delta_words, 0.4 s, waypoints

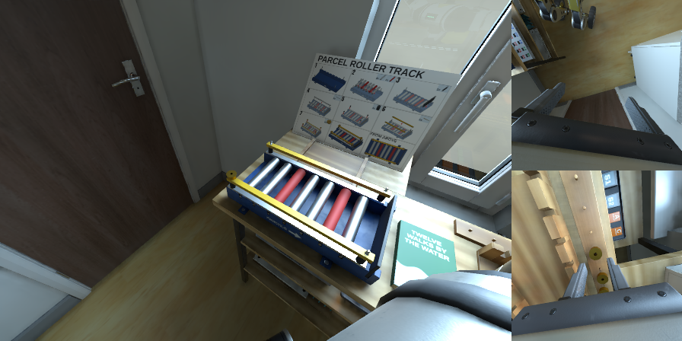R 687 382 132, 0 100 0, 60 0 80, 37. L -428 109 84, 0 100 0, -92 0 -39, 110. Base. Head -23 44. Camera 449, 0 69 73, 100 0 0

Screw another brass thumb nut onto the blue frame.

R left 6 down 26 away 5 close 1 L right 0 B500500500
